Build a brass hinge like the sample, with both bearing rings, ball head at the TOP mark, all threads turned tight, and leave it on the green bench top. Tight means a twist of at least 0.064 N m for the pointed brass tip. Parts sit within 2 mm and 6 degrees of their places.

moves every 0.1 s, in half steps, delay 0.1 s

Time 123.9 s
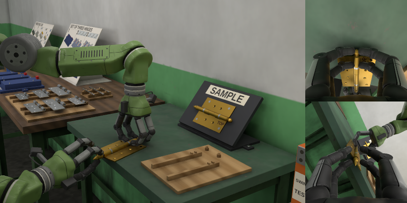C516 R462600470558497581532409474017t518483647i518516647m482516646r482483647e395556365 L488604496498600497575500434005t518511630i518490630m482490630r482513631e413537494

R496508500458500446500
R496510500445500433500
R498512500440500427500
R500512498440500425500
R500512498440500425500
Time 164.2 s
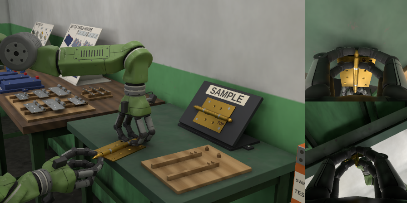C516 R463607470564507576433457560000t518494646i518506646m482513647r482488647e410556361 L488604496498600497575500434004t519511630i518491630m482489630r482512630e413536494

R491490507551500558500
R492490505551500558500
R492488503553500560500
R494486504553498560500
R496486502551498558500
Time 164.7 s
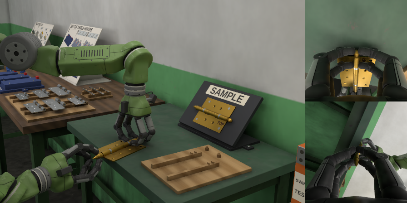C516 R461604471562503579479404520000t518494646i518507646m482513647r482487647e410556361 L488604496498600497575500434004t519511630i518491630m482489630r482512630e413536494

R496488502551500558500
R498488502551500558500
R500488498553500558500
R500488496551500558500
R500488498551500558500
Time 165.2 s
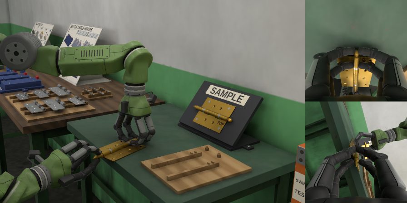C516 R461601471561497579532410472000t518494646i518507646m482513647r482487647e409557361 L488604496498600497575500434004t519511630i518490630m482489630r482512630e413536494

R502490496551500558500
R504492494553500558500
R504492494553500558500
R507494493551500558500
R507496493551500558500
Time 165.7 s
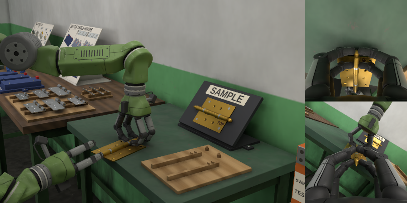C516 R463598470564493577570463439000t518494646i518507646m482513647r482487647e408557361 L488604496498600497575500434004t519511630i518491630m482489630r482512630e413536494

R507498493551500558500
R506500495551500560500
R507500493551500560500
R507502493551500558500
R507504493550500556500
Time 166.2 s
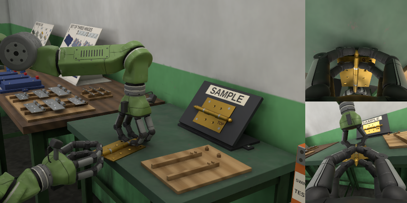C516 R465598467567494574570535438000t518494646i518507646m482513647r482487647e408557361 L488604496498600497575500434004t519511630i518491630m482489630r482512630e413536494

R504504494542500548500r500507497
R502504496531502537500
R500502498516502519500
hold
R498498500500500500500
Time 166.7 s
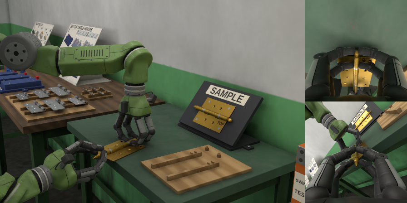C516 R466599466570495571552572454000t518494646i518507646m482513647r482487647e409557361 L488604496498600497575500434004t519511630i518491630m482489630r482512630e413536494

hold
hold
R498500500
R498500502496500496500t500499500i500500499m500496498r500504498
R496498504484500481500t500493500i500506500m500501499r500499499
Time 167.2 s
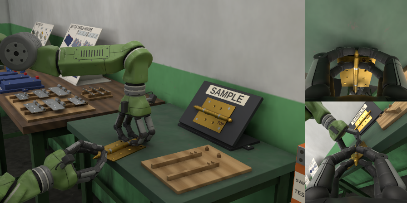C516 R467599466570495571553571453000t518493646i518507646m482513647r482487647e409557361 L488604496498600497575500434004t519511630i518491630m482489630r482512630e413536494

R492496503467500461500t500490500i500510500m500504499r500496499
R489494507449500442500t500491501i500510501m500505500r500496500
R487494509436500427500r500496500
R485496511428500418500t500498500r500498500
R485500511428500418500
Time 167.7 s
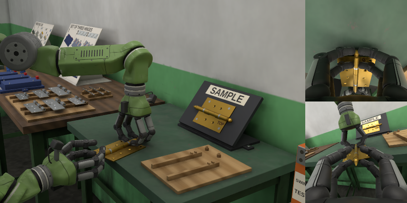C516 R464598468566493574575504434018t518483647i518517647m482518647r482482647e409557361 L488604496498600497575500434004t519511630i518491630m482489630r482512630e413536494

R485502511428498418500
R485504509428500418500
R485506509428500418500
R489510507430500420500
R492510505441500433500
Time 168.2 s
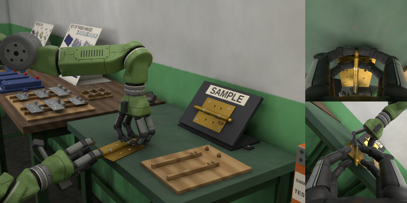C516 R462600471562496578547422458019t518483646i518518647m482518647r482482646e410557361 L488604496498600497575500434004t519511630i518491630m482489630r482512630e413536494

R494506504456498450500
R496502502476498472500
R496500500493500491500
R496500502
hold
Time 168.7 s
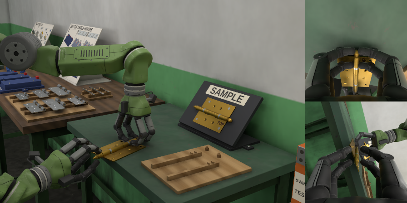C516 R461601471561499579520404483019t518483646i518518647m482518647r482482646e409556361 L488604496498600497575500434004t519511630i518491630m482489630r482512630e413536494

hold
R498498500t500502500i500497500m500497500r500502500
R498496500t500504500i500495500m500495500r500505500
Rt500504500i500495500m500495500
Rt500504500i500495500m500495500r500505500
Rt500504500i500495500m500495500r500505500
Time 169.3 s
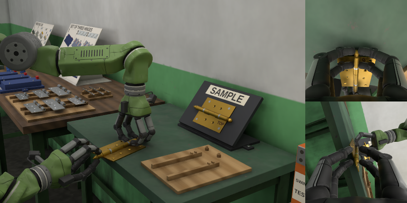C516 R461601471561499579521404482011t518486646i518513647m482514647r482486647e409556361 L488604496498600497575500434004t519511630i518491630m482489630r482512630e413536494

R496498500502500502500t500504500i500495500m500499500r500500499 Lm501520486
R498496500513500513500t500504500i500495500m500500499r500500499
R498494500524500526500t500504500i500495500
R500492498537500541500t500504500i500496500
R502490496546500554500t500501500i500498499m500497499r500501500
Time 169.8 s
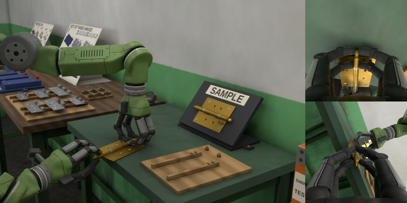C516 R461600471561497579534411471000t518492647i518507647m482514647r482486646e409556361 L488604496498600497575500434004t519511630i518491630m482489630r482512630e413536494

R502490496549500558500t500503498i500494496m500492497r500506498
R504490494551500558500t500502498i500495497m500494498r500505498
R504492494551500558500
R504494494551500558500t500502499r500504499
R507496493551500558500
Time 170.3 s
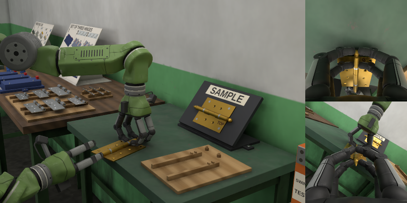C516 R463598470564494577570463439000t518493646i518505646m482513646r482487646e409556361 L488604496498600497575500434004t519511630i518491630m482489630r482512630e413536494

R507498493551500558500
R506498495551500558500
R506500495551500558500
R507502493551502558500
R506504495550502556500
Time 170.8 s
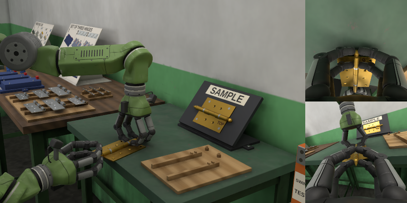C516 R465598468567494574572528437000t518492646i518505646m482512646r482487646e408557361 L488604496498600497575500434004t519511630i518491630m482489630r482512630e413536494

R504504496542500548500
R502502496531500535500
R500500500516500519500
hold
hold
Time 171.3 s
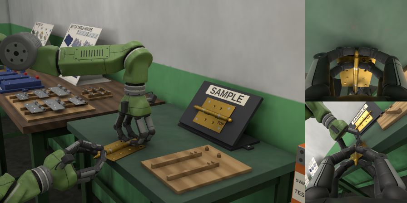C516 R466599466569495572553571454000t518492646i518505646m482512646r482487646e408557361 L488604496498600497575500434004t519511630i518491630m482489630r482512630e413536494

Rr500503499
R498498500498500498500t500499499i500501499m500499499r500501499
R498498500492498497500t500492500i500508500m500504500r500496500
R496496502482494495500t500489501i500514501m500507501r500493501
R494494504467488491500t500490501m500508501r500493501
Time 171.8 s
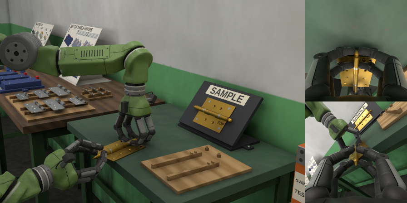C516 R466599466568499573555568451010t518486646i518512646m482515646r482484646e404556361 L488604496498600497575500434004t519511630i518491630m482489630r482512630e413536494

R490494503455484488500m500505501
R490496501451484488500m500502500r500498500e416478517
R490496503455484488500e438484517
R492498503453486490500e465486507
R494498504449486488500e497488492
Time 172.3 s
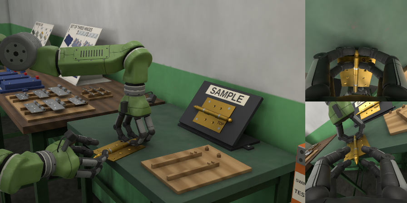C516 R465599467560522577567540437023t518480646i518520647m482520647r482480647e386551364 L488604496498600497575500434004t519511630i518491630m482489630r482512630e413536494

R490498503449488488500 Lt499491495i501520484m501520485r501478485
R492498503457496488500
R494496504465502487500e600512454
R500490502467506483500
R498492506459506483500
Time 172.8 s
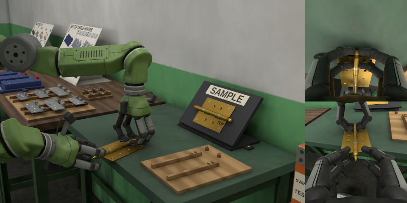C516 R463599468559545567573505432023t518480646i518520647m482520647r482480647e396551357 L488604496498600497575500434004t518511630i518491630m482489630r482512630e412536494

R493502507449508482500
R489498509445508480500
R487502507443508479500
R487504509441508481500
R487504509443510487500
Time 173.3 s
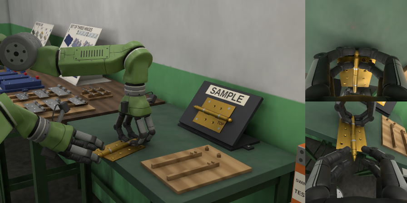C516 R463599468572558538566461435023t518480646i518520647m482520647r482480647e421559365 L488604496498600497575500434005t518511630i518491630m482489630r482512630e413536494

R491502507453512508500
R496502504463516531500
R500500502478518548500
R502500500492518555500
R504500500497518558500
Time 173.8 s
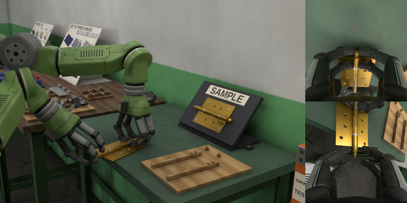C516 R462600468555583507569459441023t518480646i518520647m482520647r482480647e417566389 L488604496498600497575500434005t518511630i518491630m482489630r482512630e412536494

R504500500495516558500
R506500500491512557500e506498579
R506500500492508554500
R506500502493506542500
R502500500496504528500
